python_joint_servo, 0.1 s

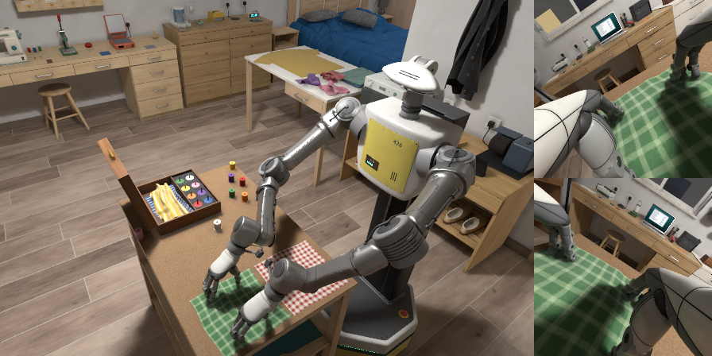R joints 51 21 -57 74 24 -60 62, 771 -42 16, 2 11 -99, 100 5 3, 96, tips 10 -5 133, 25 112 135, 6 104 135, -11 94 131. L joints 85 35 -123 83 33 -35 121, 762 111 15, 3 -10 -99, -100 -7 -3, 99, tips 9 6 133, 25 -110 136, 7 -108 135, -11 -97 131. Torso joints 722. Base. Camera 1079 657 1054, -45 -67 -59, -84 54 2
right.servo_j([0.889, 0.369, -1.002, 1.286, 0.415, -1.049, 1.078])
right.gripper.move(0.096)
right.move_thumb(0.010, -0.005, 0.133)
right.move_index(0.025, 0.112, 0.135)
right.move_middle(0.006, 0.104, 0.135)
right.move_ring(-0.011, 0.094, 0.131)
left.servo_j([1.482, 0.610, -2.148, 1.445, 0.578, -0.607, 2.105])
left.gripper.move(0.099)
left.move_thumb(0.009, 0.006, 0.133)
left.move_index(0.025, -0.110, 0.136)
left.move_middle(0.007, -0.108, 0.135)
left.move_ring(-0.011, -0.097, 0.131)
torso.move(0.722)
base.move(0.000, 0.000, 0.000)

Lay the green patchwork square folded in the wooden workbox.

right.servo_j([0.885, 0.367, -1.004, 1.280, 0.409, -1.041, 1.081])
right.gripper.move(0.093)
right.move_thumb(0.009, -0.003, 0.134)
right.move_middle(0.006, 0.100, 0.135)
right.move_ring(-0.011, 0.089, 0.131)
left.servo_j([1.473, 0.607, -2.146, 1.436, 0.570, -0.603, 2.108])
left.gripper.move(0.070)
left.move_thumb(0.010, -0.021, 0.135)
left.move_index(0.024, -0.099, 0.139)
left.move_middle(0.007, -0.100, 0.136)
left.move_ring(-0.011, -0.104, 0.131)
